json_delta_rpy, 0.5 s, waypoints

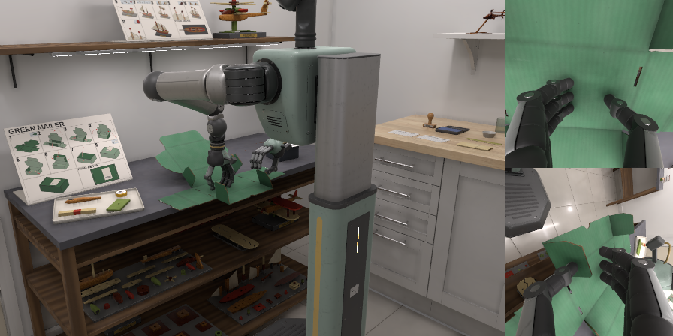R 349 -103 874, -1 75 -66, 20 65 73, 33, tips 0 -26 144, 23 24 146, 0 24 146, -23 24 146. L 447 34 821, 0 -1 -100, 0 100 -1, 46, tips 0 33 145, 23 -31 146, 0 -31 147, -23 -31 146. Base. Camera -847 1070 1423, 69 -65 -31, -69 -73 -1

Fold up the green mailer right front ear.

{"right": {"position": {"x": -0.3, "y": 29.5, "z": -35.7}, "rotation": {"roll": 0.2, "pitch": 1.1, "yaw": 4.2}, "thumb": {"thumb_x": 0.0, "thumb_y": 1.0, "thumb_z": 0.0}, "index": {"index_x": 0.0, "index_y": 0.6, "index_z": 0.4}, "middle": {"middle_x": 0.0, "middle_y": -0.7, "middle_z": 0.2}, "ring": {"ring_x": 0.0, "ring_y": -0.7, "ring_z": 0.2}}, "left": {"position": {"x": 0.1, "y": 0.8, "z": -6.8}, "rotation": {"roll": -0.8, "pitch": -0.3, "yaw": -0.2}, "grip": 0.38, "thumb": {"thumb_x": 0.0, "thumb_y": 0.4, "thumb_z": 0.8}, "index": {"index_x": 0.0, "index_y": 0.2, "index_z": -0.3}, "middle": {"middle_x": 0.0, "middle_y": 0.3, "middle_z": 0.1}, "ring": {"ring_x": 0.0, "ring_y": -0.3, "ring_z": -0.2}}, "base": {"forward": 0.0, "left": -0.2, "turn_left": 0.0}}
